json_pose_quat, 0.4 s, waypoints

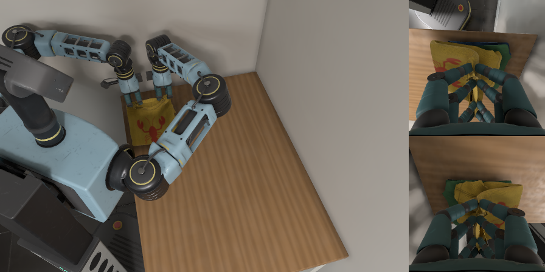R 490 -40 146, -6 2 -100, -77 -63 4, 0, tips 19 -5 126, 19 11 127, -19 5 132, -19 -8 132. L 423 44 146, 1 -6 -100, 77 63 -3, 0, tips 19 3 125, 19 -13 127, -19 -8 132, -19 7 133. Base. Camera -197 -494 1033, 53 22 -82, 39 -92 1
{"right": {"position": [0.490, -0.040, 0.146], "rotation": [0.006, 0.903, -0.429, -0.031], "gripper": 0.000, "thumb": [0.019, -0.005, 0.126], "index": [0.019, 0.011, 0.127], "middle": [-0.019, 0.005, 0.132], "ring": [-0.019, -0.008, 0.132]}, "left": {"position": [0.423, 0.044, 0.146], "rotation": [0.017, 0.428, 0.903, -0.027], "gripper": 0.000, "thumb": [0.019, 0.003, 0.125], "index": [0.019, -0.013, 0.127], "middle": [-0.019, -0.008, 0.132], "ring": [-0.019, 0.007, 0.133]}, "base": [0.000, 0.000, 0.000]}

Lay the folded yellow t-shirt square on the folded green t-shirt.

{"right": {"position": [0.500, -0.032, 0.130], "rotation": [0.007, 0.903, -0.428, -0.030], "thumb": [0.019, 0.020, 0.108], "index": [0.019, -0.026, 0.097], "middle": [-0.019, -0.043, 0.079], "ring": [-0.019, 0.042, 0.080]}, "left": {"position": [0.432, 0.053, 0.129], "rotation": [0.017, 0.428, 0.903, -0.029], "thumb": [0.019, -0.020, 0.108], "index": [0.019, 0.024, 0.099], "middle": [-0.019, 0.043, 0.078], "ring": [-0.019, -0.044, 0.078]}}
